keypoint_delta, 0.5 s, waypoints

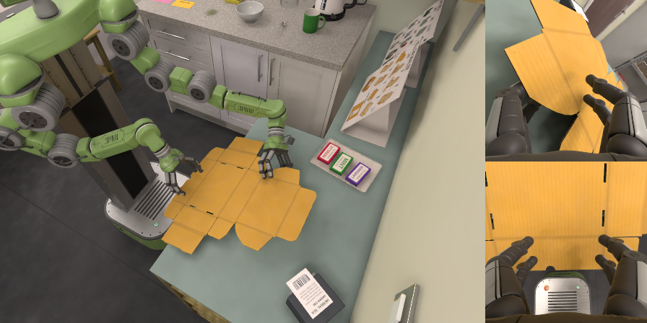R -243 947 605, 45 86 -25, -48 0 -88, 100, tips 18 -58 147, 18 58 146, -18 58 147, -18 -58 146. L 89 917 599, -5 45 -89, -79 -56 -24, 59, tips 18 38 147, 18 -38 146, -18 -38 147, -18 38 146. Base. Camera 976, -3 81 59, 100 4 0

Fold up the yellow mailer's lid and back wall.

R557509503567429467562428459t500500500i500500501m500500500r500500501 L500499500497498499504503502t500500500i500500500m500500500r500500500 B500500500
